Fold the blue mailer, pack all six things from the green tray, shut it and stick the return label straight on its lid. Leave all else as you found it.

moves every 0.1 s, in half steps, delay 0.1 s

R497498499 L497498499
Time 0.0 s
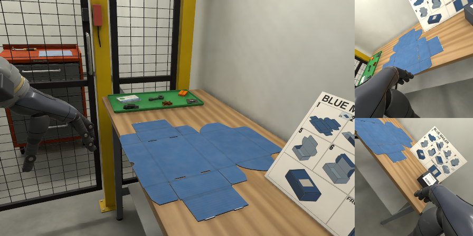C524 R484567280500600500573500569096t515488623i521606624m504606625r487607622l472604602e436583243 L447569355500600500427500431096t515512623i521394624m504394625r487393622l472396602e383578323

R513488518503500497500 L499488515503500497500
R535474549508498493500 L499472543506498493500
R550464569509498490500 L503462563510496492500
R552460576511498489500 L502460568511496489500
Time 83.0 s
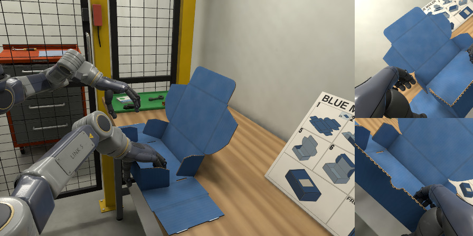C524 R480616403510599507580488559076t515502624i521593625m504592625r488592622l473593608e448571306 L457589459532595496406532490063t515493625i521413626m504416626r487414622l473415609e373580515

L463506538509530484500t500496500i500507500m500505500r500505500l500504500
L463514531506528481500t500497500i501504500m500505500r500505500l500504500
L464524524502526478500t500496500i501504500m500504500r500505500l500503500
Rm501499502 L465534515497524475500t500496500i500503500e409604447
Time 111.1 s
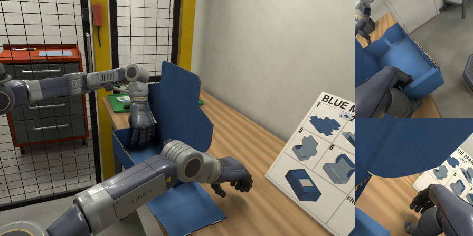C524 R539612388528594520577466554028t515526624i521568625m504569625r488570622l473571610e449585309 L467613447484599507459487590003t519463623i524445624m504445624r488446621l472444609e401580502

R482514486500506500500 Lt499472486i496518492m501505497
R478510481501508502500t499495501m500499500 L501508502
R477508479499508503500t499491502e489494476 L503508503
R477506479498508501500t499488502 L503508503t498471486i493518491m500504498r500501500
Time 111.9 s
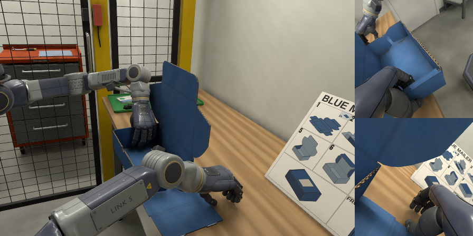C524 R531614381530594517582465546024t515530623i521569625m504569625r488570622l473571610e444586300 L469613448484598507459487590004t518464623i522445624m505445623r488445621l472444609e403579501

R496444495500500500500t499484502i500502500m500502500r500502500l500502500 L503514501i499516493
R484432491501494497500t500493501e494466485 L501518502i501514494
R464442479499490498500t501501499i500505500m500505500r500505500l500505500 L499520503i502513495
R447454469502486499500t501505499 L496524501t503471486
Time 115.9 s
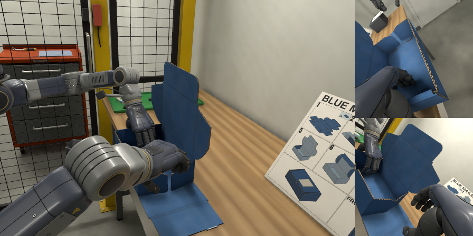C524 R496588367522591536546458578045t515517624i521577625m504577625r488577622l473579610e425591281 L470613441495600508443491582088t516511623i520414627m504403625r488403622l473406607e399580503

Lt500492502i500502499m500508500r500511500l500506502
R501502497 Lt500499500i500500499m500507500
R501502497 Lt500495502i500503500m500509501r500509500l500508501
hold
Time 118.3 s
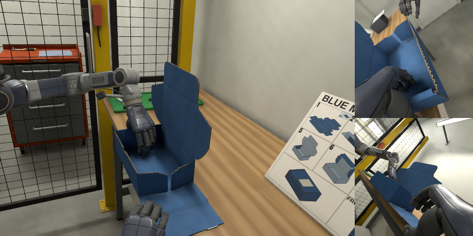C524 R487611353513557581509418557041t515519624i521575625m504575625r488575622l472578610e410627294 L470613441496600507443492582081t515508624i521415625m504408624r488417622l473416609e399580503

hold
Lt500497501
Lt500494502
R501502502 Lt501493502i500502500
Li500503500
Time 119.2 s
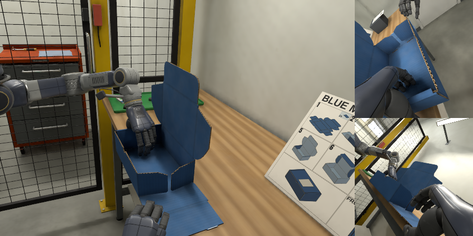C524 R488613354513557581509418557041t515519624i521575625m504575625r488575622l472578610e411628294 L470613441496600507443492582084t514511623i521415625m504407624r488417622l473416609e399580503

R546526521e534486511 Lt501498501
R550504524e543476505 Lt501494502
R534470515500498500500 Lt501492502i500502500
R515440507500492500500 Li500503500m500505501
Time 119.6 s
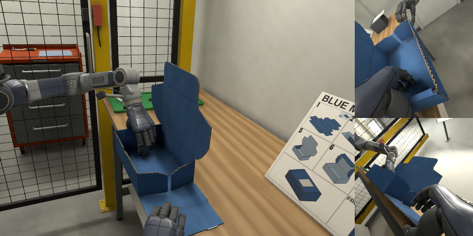C524 R497615358512557581509418557041t515519624i521575625m504575625r488575622l472578610e417625296 L470613441496600507444492582087t515513623i521415625m504407625r488417622l473416609e399580503

R507428508502484499500 Lt500492502
R508428516503476501500
R511432528504472500500e567440518 Lt500497501i500501500m500504501
R510438539506470500500e568438528 Lt500498501m500503501
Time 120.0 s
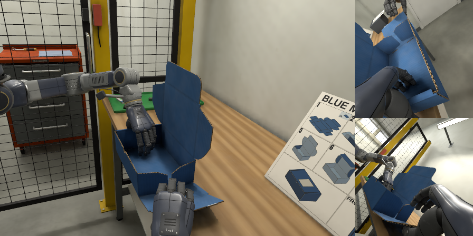C524 R498600361500556583501417556043t515517624i521575625m504575625r488575622l472578610e427616297 L470613441496600507443492582082t515509624i521416625m504408624r488417622l473416609e399580503

R509442546506468500500 Lt500498501
R507446553504468500500t499503500 Lt501498501i500500501
R505454558504470500500t499504500 Lt501494502i500501501
R500460562505472502500 Li500502500m500504501
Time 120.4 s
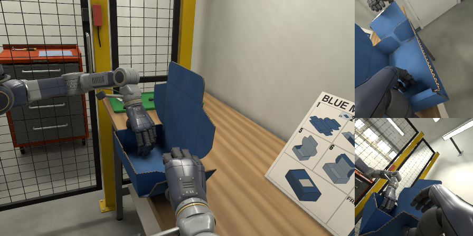C524 R499587371481553583488415551043t515517624i521575625m504575625r488575622l472578610e442603305 L470613441496600507444492582087t514513623i521415625m504407624r488417622l473416609e399580503

R497466565505476502500t500504500 Lt501492503m500505501
R493474567503478501500 Lt501491503i500503500
R488484569502484499500e520478548
R481494569500490500500e512496532 Lt500495502
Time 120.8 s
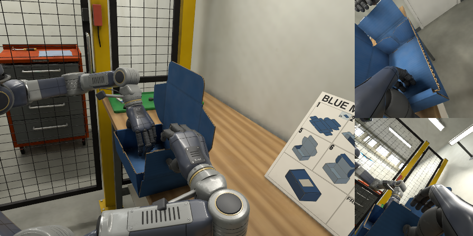C524 R497580385465550579480414546040t515520624i521575625m504575625r488575622l472578610e451594320 L470613441496600507444492582085t515511623i521415625m504407624r488417622l473416609e399580503

R481520558497494499500e501514521 Lt500496501i500502500m500505501
R483540545492498497500t499500500e499520509 Lt500498501m500504501
R487538533482500492500 Lt500499501
R490526523474500488500t499496500 Lt501498501i500500501
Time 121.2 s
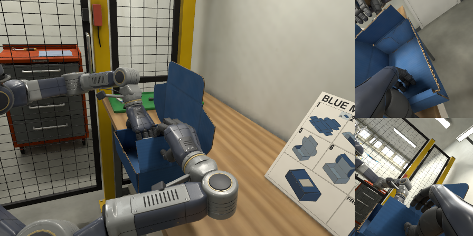C524 R493584397463555575476416549035t515525624i521575625m504575625r488575622l472578610e452595324 L470613441496600507443492582086t514512623i521415625m504407624r488417622l473416609e399580503

R496516512479500491500t499493501 Lt501494502
Rt499492501 Lt501494502i500502500
R502506499t499490501
Rt499490501 Lt501495502i500502500
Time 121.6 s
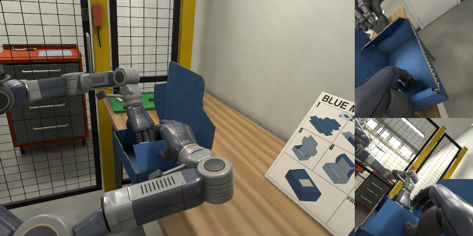C524 R492587399466565569471424558036t515524624i521575625m504575625r488575622l472578610e452593324 L470613441496600507444492582086t514512623i521415625m504407625r488417622l473416609e399580503

Rt499489501 Lt501493502i500503500m500505501
Rt499489501
Rt499489501 Lt501493502i500503500
Lt500497501i500502500m500505501
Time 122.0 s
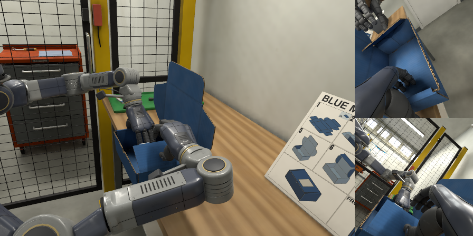C524 R492587399466565569471424558040t515520624i521575625m504575625r488575622l472578610e452593324 L470613441496600507444492582084t515510624i521415625m504407624r488417622l473416609e399580503

Lm500504501
Rt500491501 Lt500498501
hold
Rt500501500i500495500m500495500r500495500l500497500 Lt501493502i500503501m500505501
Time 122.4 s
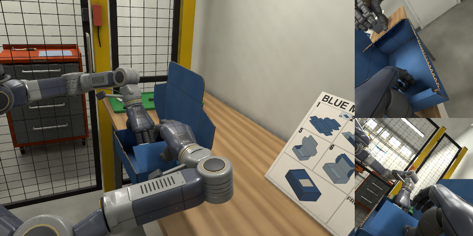C524 R492587399466565569471424558042t515518625i521575625m504575625r488575622l472578610e452593324 L470613441496600507444492582086t514512623i521415625m504407624r488417622l473416609e399580503

R500506500492500497500t500504500
R501506502487500494500t500511500i500490500m500490500r500490500l500492500
R500504504485500493500t501506499i500498500m500499500r500495500 Lt500496501i500501500m500504501
R498504505485500493500t501515497i500493499m500497499r500495500l500493500 Lt500497501
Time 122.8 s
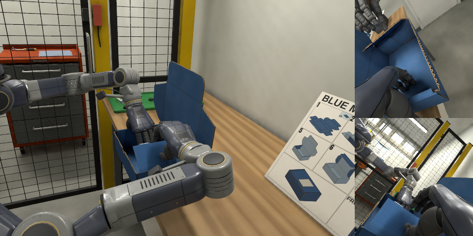C524 R492587399468570564469428563028t515525625i521568625m504568625r488568622l472572610e453591324 L470613441496600507443492582083t515510624i521415625m504408625r488417622l473416609e399580503

R498504505484500491500t502524492i500487496m500493498r500495500l500493500 Lt500498501
R498504507479502489500t502523492m500492498 Lt500498501m500503501
R497502508474502487500t503522491i499487496m500492498r500496500
R497504508469500486500t502515493i499490497m500493498l500498499e504456500 Lt501493502i500502500m500504501
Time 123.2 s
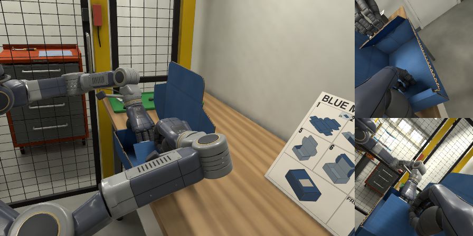C524 R492588400475581553465441573000t516547618i521557622m504561623r488562622l472564610e453587323 L470613441496600507444492582087t514513623i521415625m504407624r488417622l473416609e399580503

R498506505466500485500m500494499 Lt501493502
R499506503466500483500t502510495 Lt501493502
R503504497466500483500t501500500i500495498m500502501r500502500l500502500 Lt500496501
R505502490471500485500t500485505i501505501m500509502r500505500l500506501 Lt500498501i500501501
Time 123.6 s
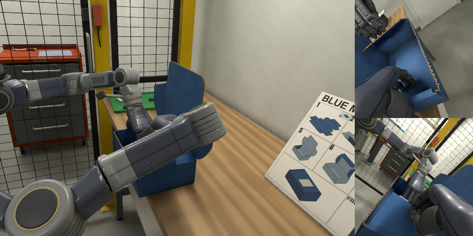C524 R491590401485594531459466584000t516550617i520557623m504556622r488561622l472563609e454578324 L470613441496600507443492582083t515510624i521415625m504407624r488417622l473416609e399580503

R508506482484500491500t499470507i501517502m500520503r500515500l500514500
R511512479t499480506i501510502m500509502r500505500l500505500 Lt500498501
R511516479506500504500t499480503i500517501m500512501r500510500l500509500 Lt501494502i500502500
R510516481514500508500t500495501i500508501m500503501r500501500l500501500 Lt501491503i500504500m500505501
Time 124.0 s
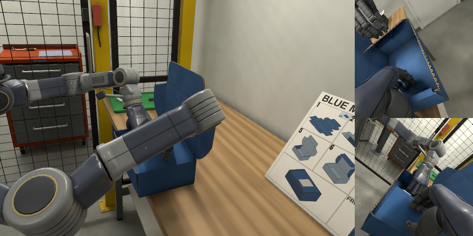C524 R493591397490597521457477587029t515526624i521569625m504570625r488571622l472572609e455573325 L470613441496600507443492582087t514513623i521415625m504407625r488417622l473416609e399580503

R509520484524500512500t500489500i500516500m500510500r500510500l501509500 Lt501491503
R507524489528500513500t500497500i500508500m500502500r500502500l501503500 Lt501493502i500503500
R504530494519500510500t500490500i500512500m500509500r500509500l500509500e494532489 Lt501496501i500502500m500505501
R503534497505500502500t500497500i500498500m500504500r500502500l500502500 Lt501497501m500505501
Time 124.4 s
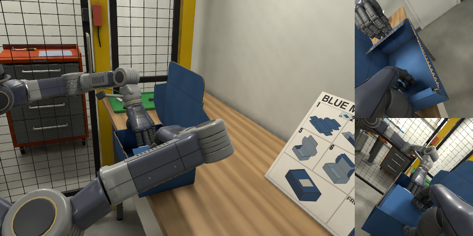C524 R494595395482591537460459582048t515517625i521583625m504578625r488578622l473579609e454580323 L470613441496600507444492582084t515510624i521415625m504407625r488417622l473416609e399580503

R503542497492500495500i500496500 Li500501500
R500544500479500491500t500505500m500496500r500495500l500496500 Lt500499501m500504501
R500538500474500488500i500495500m500496500l500496500
R500528500472500487500t500505500i500501500m500501500r500495500l500496500 Lt500494502i500502500
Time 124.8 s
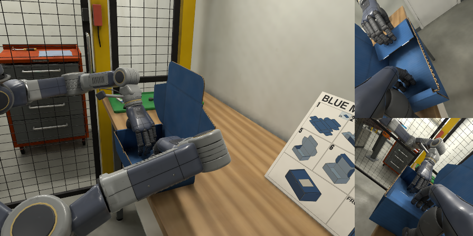C524 R495603394486595529458468585050t515516625i521581625m504581625r488578622l472580610e453583321 L470613441496600507444492582086t515512623i521415625m504407624r488417622l473416609e399580503

R500522500469500486500t500505500i500501500l500496500 Lt501493502
R500516500471500485500r500500499l500496500
R500510500482500492500t500501499i500499500m500499500r500499500l500501500
Rt501506499i500495500m500496500r500499500l500501500 Lt500497501
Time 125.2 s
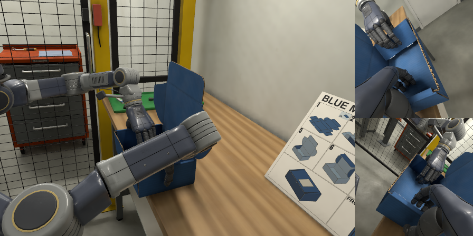C524 R495607394496600509456490589046t515521625i521581625m504582625r488577621l472575609e454579323 L470613441496600507444492582083t515509624i521415625m504407624r488417622l473416609e399580503

Rr500499500 Lt500498501i500501501
Lt500499501m500504501
Rt500503499i500495499m500497500r500499500l500498500 Lt501496501
Rt500503499 Li500502500
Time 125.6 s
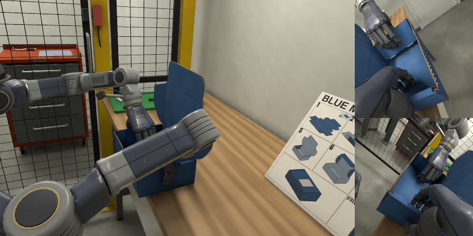C524 R495607394496600508456491589038t516526624i521579625m504579625r488576621l472577610e454578323 L470613441496600507444492582088t514513622i521414625m504406625r488417622l473416609e399580503

R503502497 Lt501495502i500502500
R504504494500500506500r500499500 Lt500495502i500502500m500504501
R506506493500500511500m500498500 Lt500496501i500501500
R506508493500500511500i500496500 Lt500494502
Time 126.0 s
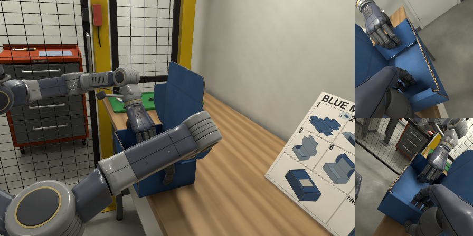C524 R495608393492599508456490589034t516528623i521577625m504578625r488576622l472575610e454578325 L470613441496600507444492582084t515510624i521415625m504407624r488417622l473416609e399580503

R505508492500498511500t500501500l500499500
R507510491498498511500t500501500m500498500 Lt500497501
R508508493498500511500t500502500i500496500l500499500
R504506494500500506500t500503500i499495500m500498500r500499500l500499500 Lt501495502
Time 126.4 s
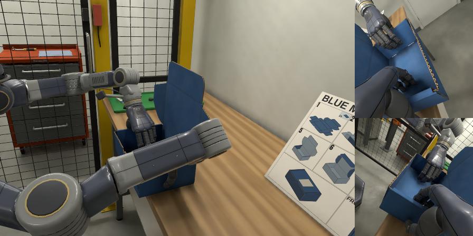C524 R496609392485599507456487589032t516529623i521575625m504576625r488576622l472574610e455578328 L470613441496600507444492582085t514512623i521415625m504407624r488417622l473416609e399580503

Rt500504499m500497499l500498500
Rt500505499i499494499m500497499r500499500
Rt500506499i500494499m500496500r500498500l500498500 Lt501495502
Rt500506499i500493499m500496500 Lt500496501
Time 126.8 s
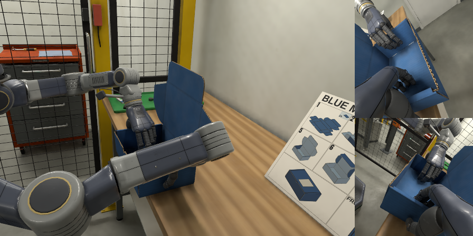C524 R496610392483598507457486589025t516533622i521573625m504574625r488575622l472572610e455578330 L470613441496600507444492582084t515510624i521415625m504407624r488417622l473416609e399580503

Rt500506499i500493499r500498500l500498500 Lt500497501
Rt500507498i500492499m500496499r500498500l500498500 L501500497500500500500t500494502
Rt501508498i500491499m500495499r500498500l500497500
Rt501509497i500491498r500498500
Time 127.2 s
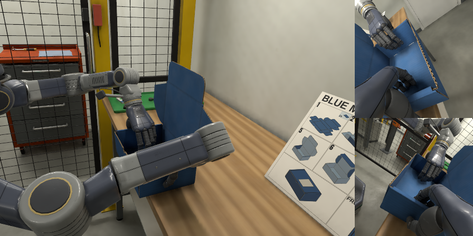C524 R496610391483598507457486589020t516536622i521571625m504572625r488572622l472570610e455578330 L470613441497600505443494582080t515509624i521416625m504410625r488417622l473416609e398581503

Rt501511496i499491498r500498500 Lt500497501i500502500m500502500r500502500l500501500
Rt501513496i499490498m500495499r500497499l501499500
Rt501514495 L497504499503500503500t500499500i500501500
R492500501t502516495i500490498 L495516498508500505500
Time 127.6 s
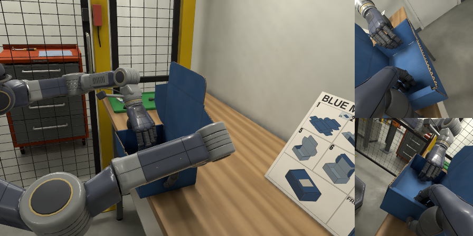C524 R497610391483598507457486589019t516536622i521569625m504570625r488570621l472569610e455578329 L470613441496600507443492582076t515506625i521418625m504412625r488419622l473417609e399581503

R490500502t502518493i500489497l500498500 L491526499512500508500t500501500i500499500
R492500501t503519493i500488497m500495499r500499500 L492528501510500509500m500499501
Rt503521492m500495499 Lt501500500
Rt503522491i500488497
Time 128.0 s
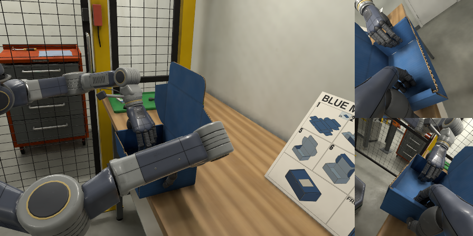C524 R496609391483598507457486589019t515535623i521568625m504569625r488570621l472567610e455578328 L470613441495599509443490582079t513509624i520418625m504412624r488419622l473417609e400580503

Rt504523490m500495498r500499500
Rt504524489i500487496m501494498l500498499 Lt501500500
R496500501503498503500t504525489i500486496r500498500
R496498501508498503500
R496498501508500503500t504526488i500485496m500493498
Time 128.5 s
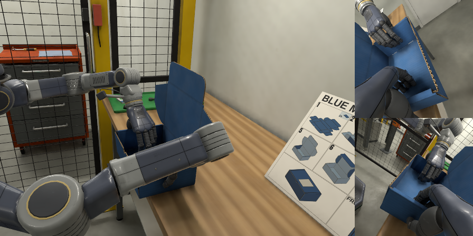C524 R496609391482598508457485589018t515536623i521568625m504569625r488569621l472567609e455579329 L470613441495600509443490582078t514509624i520418625m504413624r488419622l473417609e400580503

R496498501508500503500t504528487i499484495r500498500
R496496501508500505500
R497496503508500505500t504528486r500497500
R497494503510500503500
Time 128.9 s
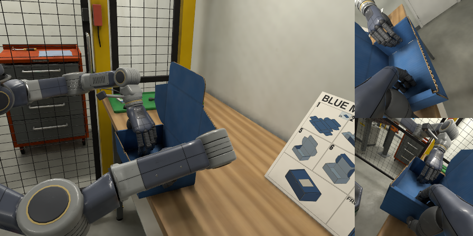C524 R496609391480597513458479588015t515537622i520567625m504568625r488568621l472567609e455580328 L470613441495599509443490582078t514509624i520419624m504413624r488419622l473417609e400580503

R496494506510500503500r500497499
R496492506510498505500r500497499
R496492506510498505500l500498500
hold
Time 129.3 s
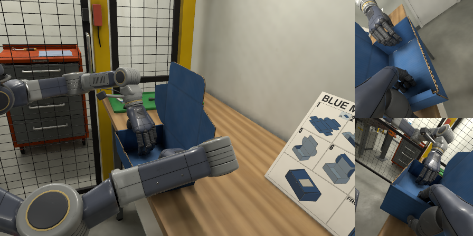C524 R496610390477596519458473587012t515539622i520565625m504566624r487566621l472566609e455582328 L470613441495599509443490582078t514510624i520419624m504413624r488419622l473417609e400580503

Rr500499500
hold
hold
Rr500499500
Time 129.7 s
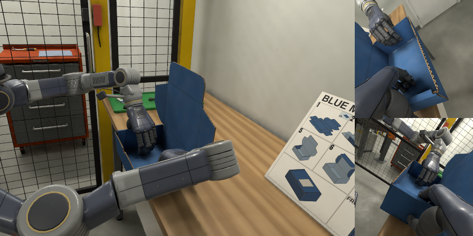C524 R496610390476595520458471586010t515539621i520564624m504565624r487565621l472565609e455582328 L470613441495599508443490582078t514510624i520419624m504413624r488419622l473417609e400580503

R497492508505500502500
hold
R497492508505500502500r500498500
R495490508505498502500
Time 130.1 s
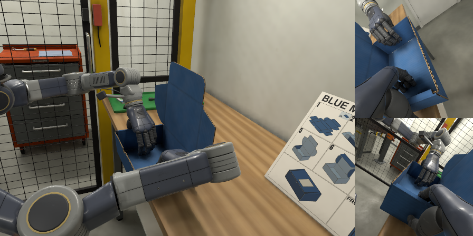C524 R496610390476595522459470586010t516540621i520564624m504565624r487565621l472565609e455583328 L470613441495599508443490582078t514510624i520419624m504413624r488419622l473417609e400580503

R495490508507498502500
Rt505527487i500486496m500496499r500498500l500498500
R497492508505500502500i500487496
R497490508505500502500l500498500
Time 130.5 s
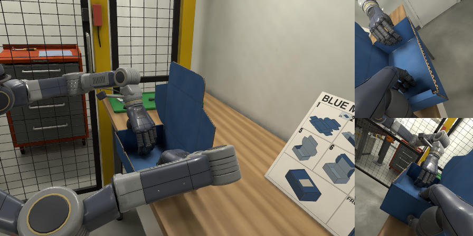C524 R496609390475594524459467585008t516540621i520562624m504563624r487563621l472565609e455583328 L470613441495600508443490582078t514510623i521419624m504413624r488419622l473417609e400580503

R497490510505500502500r500498500l500498500
Rm500498500r501496499
R497492508504500500500m500499500
Rl500498500
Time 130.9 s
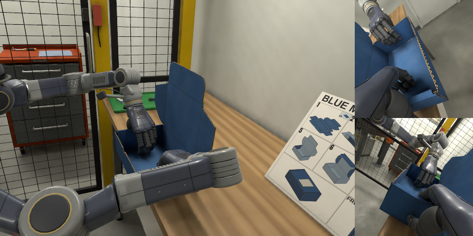C524 R496609390474593526459465584006t516540622i520561624m504562624r488561621l472564609e455583328 L470613441495599508443490582078t514510623i521419624m504413624r488419622l473417609e400580503

Rt504527486
R495490510502500499500r500498499l500497500
R495494510495500498500
R495498510490502495500i500491497m500496498l500499500
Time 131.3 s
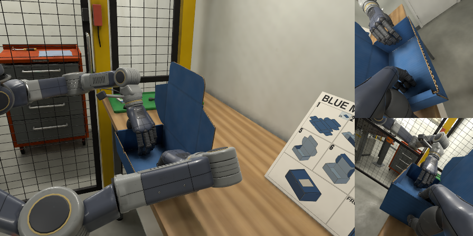C524 R496609390474593525458466584006t516540622i520561624m504562624r488560621l472563609e455583328 L470613441495599509443490582078t514510623i521419624m504413624r488419622l473417609e400580503

R493502511486502492500
R493506511484500491500l500501500
R493508511483500494500m500498499
R493512511483500494500
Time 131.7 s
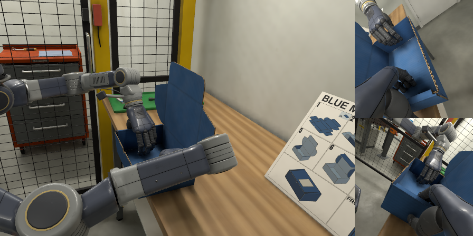C524 R496610390480597514457479588005t516541621i521561624m504561623r488561621l472563609e455581327 L470613441495599509443490582079t514510623i520419624m504413624r488419622l473417609e400580503

R493516511482500492500i500490496m500497499l500499500
R493520511482500492500e500488500
R493522511482500492500t503524488i500488495e501490502
R493526511482500492500 L493528503509502507500
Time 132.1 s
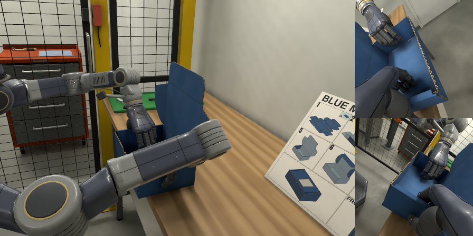C524 R496610390486599502457492590005t516542621i521561624m504561623r488561621l472563609e455578328 L470613441495599509443490582079t514510623i520419624m504413624r488419622l473417609e400580503

R492530512483500494500l500501500
R493532511481500494500
R493528511480500493500
R493528511482500492500l500499500
